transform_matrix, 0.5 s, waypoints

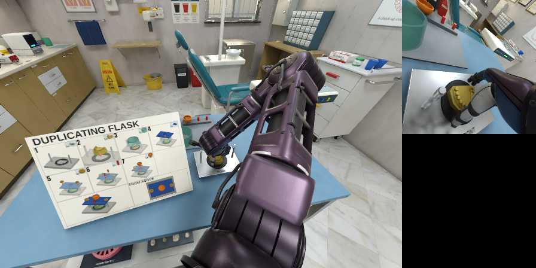R 255 -454 39, 1 0 -100, 3 -100 0, 79, tips 13 -6 105, 20 85 106, 5 85 106, -8 35 53, -18 33 49. Base. Head -57 41. Camera 95 -74 529, 41 -63 -66, -84 -54 0
matrix: 1.000 0.028 0.006 0.255 0.028 -1.000 -0.003 -0.454 0.006 0.004 -1.000 0.039; gripper: 0.079; thumb: 0.013 -0.006 0.105; index: 0.020 0.085 0.106; middle: 0.005 0.085 0.106; ring: -0.008 0.035 0.053; little: -0.018 0.033 0.049
base: 0.000 0.000 0.000
head: -0.999 0.720

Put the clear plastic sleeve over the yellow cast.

matrix: 0.992 0.126 0.007 0.258 0.126 -0.992 -0.002 -0.457 0.007 0.003 -1.000 0.103; thumb: 0.013 -0.007 0.104; index: 0.020 0.084 0.106; middle: 0.006 0.085 0.106; ring: -0.008 0.034 0.056; little: -0.018 0.033 0.050
base: 0.000 0.000 0.001
